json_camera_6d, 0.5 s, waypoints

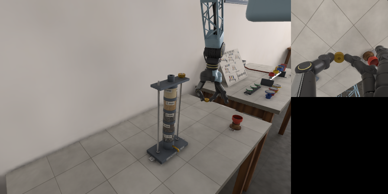R 364 5 966, 2 90 43, 99 4 -12, 24, tips 0 -25 176, 30 101 174, 0 21 178, -30 101 174. Base. Camera 568, -2 -91 -42
{"arm": {"position": [0.364, 0.005, 0.966], "rotation": [0.128, -0.429, 0.894, 0.992, 0.037, -0.124], "gripper": 0.024, "thumb": [0.000, -0.025, 0.176], "index": [0.030, 0.101, 0.174], "middle": [0.000, 0.021, 0.178], "ring": [-0.030, 0.101, 0.174]}, "base": [0.000, 0.000, 0.000]}

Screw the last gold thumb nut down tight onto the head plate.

{"arm": {"position": [0.292, -0.075, 0.856], "rotation": [0.033, -0.419, 0.907, 0.999, -0.006, -0.040], "gripper": 0.009, "thumb": [0.000, -0.016, 0.172], "index": [0.030, 0.098, 0.176], "middle": [0.000, 0.006, 0.173], "ring": [-0.030, 0.094, 0.177]}, "base": [0.000, 0.000, 0.000]}
